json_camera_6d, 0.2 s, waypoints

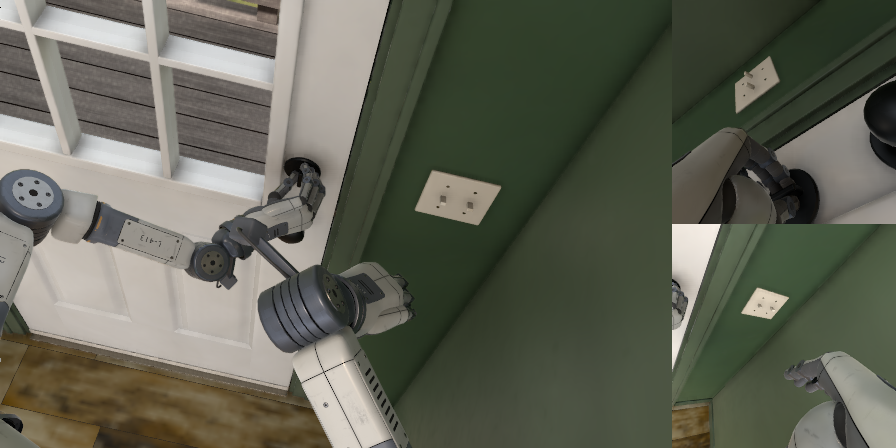R 13 112 765, -14 53 83, 74 -50 45, 96, tips 15 -12 123, 21 106 124, 4 106 125, -13 107 122, -28 104 102. L -61 -77 1105, 17 -82 55, -98 -17 5, 2, tips 16 -40 122, 19 -56 124, 4 -58 124, -13 -54 121, -28 -56 109. Camera 2006, 15 -53 -83
{"right": {"position": [0.013, 0.112, 0.765], "rotation": [-0.652, -0.685, 0.325, 0.745, -0.497, 0.446], "gripper": 0.096, "thumb": [0.015, -0.012, 0.123], "index": [0.021, 0.106, 0.124], "middle": [0.004, 0.106, 0.125], "ring": [-0.013, 0.107, 0.122], "little": [-0.028, 0.104, 0.102]}, "left": {"position": [-0.061, -0.077, 1.105], "rotation": [-0.053, 0.550, 0.833, -0.984, -0.171, 0.050], "gripper": 0.002, "thumb": [0.016, -0.040, 0.122], "index": [0.019, -0.056, 0.124], "middle": [0.004, -0.058, 0.124], "ring": [-0.013, -0.054, 0.121], "little": [-0.028, -0.056, 0.109]}}

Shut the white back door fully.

{"right": {"position": [0.014, 0.112, 0.766], "rotation": [-0.652, -0.685, 0.325, 0.744, -0.496, 0.447], "gripper": 0.096, "thumb": [0.015, -0.012, 0.123], "index": [0.021, 0.106, 0.124], "middle": [0.004, 0.106, 0.125], "ring": [-0.013, 0.107, 0.122], "little": [-0.028, 0.104, 0.102]}, "left": {"position": [-0.060, -0.082, 1.108], "rotation": [-0.048, 0.549, 0.835, -0.985, -0.165, 0.052], "gripper": 0.000, "thumb": [0.020, -0.071, 0.105], "index": [0.019, -0.039, 0.117], "middle": [0.005, -0.049, 0.121], "ring": [-0.013, -0.054, 0.121], "little": [-0.028, -0.056, 0.109]}}
